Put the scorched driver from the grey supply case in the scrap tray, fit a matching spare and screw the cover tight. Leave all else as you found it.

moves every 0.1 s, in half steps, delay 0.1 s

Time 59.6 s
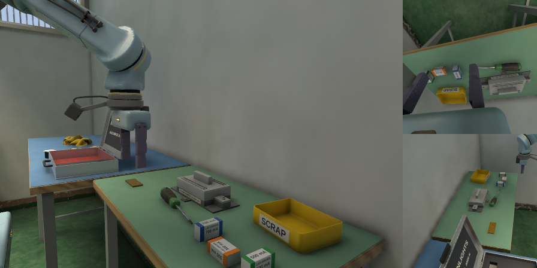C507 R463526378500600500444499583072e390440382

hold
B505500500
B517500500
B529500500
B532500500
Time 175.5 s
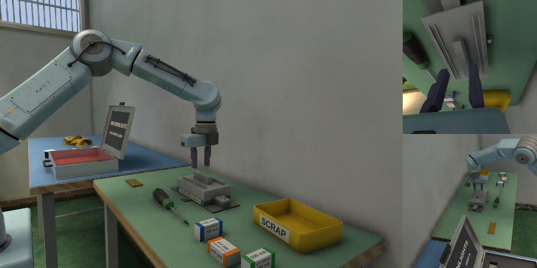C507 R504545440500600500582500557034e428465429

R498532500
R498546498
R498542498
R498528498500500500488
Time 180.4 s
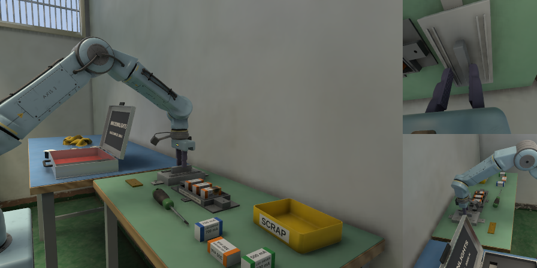C507 R481552482501600500444500583027e423466436

R543490417497500508500
R546496406495500505500
R549500404495500505500
R549500404495500507500
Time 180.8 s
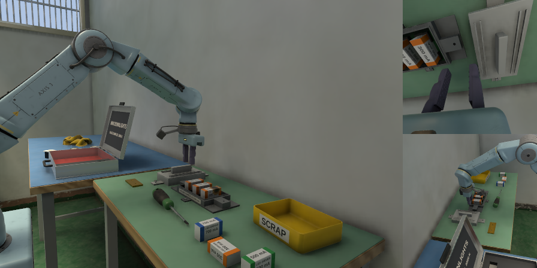C507 R489548465497600497444500583031e427464428

R546500406495500507500
R546500408495500505500
R546500410497500506500
R543500417497500506500
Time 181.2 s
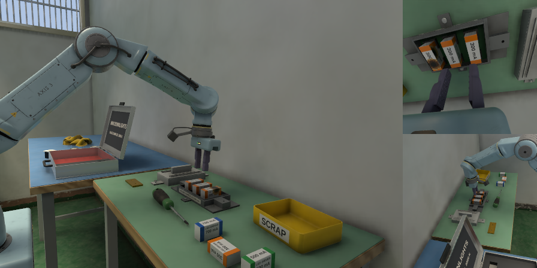C507 R500548444492599494444500583031e434465419

R526500447497500504500
R507500483
hold
hold
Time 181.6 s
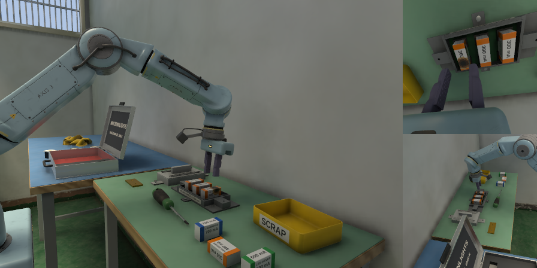C507 R505548432489599493444500583031e439467414

R500524500506500489500
R500546498513500480500
R501546496511500483500
R500536498505500491500
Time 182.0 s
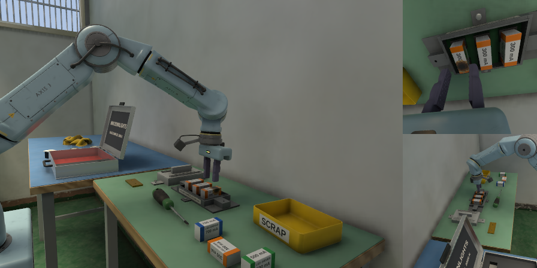C507 R505553432496600497444500583031e437465413

R500530500
R500526498500500500494
R503516496500500500500
R505504497
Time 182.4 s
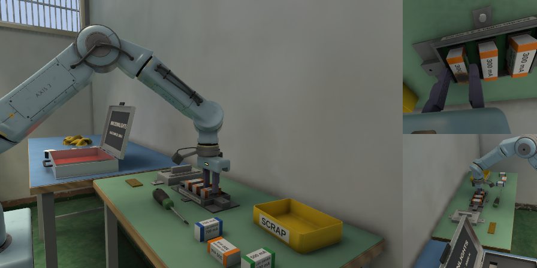C507 R506560432500600500444501583031e439466413

R503498496
hold
R500500500500500500474
hold
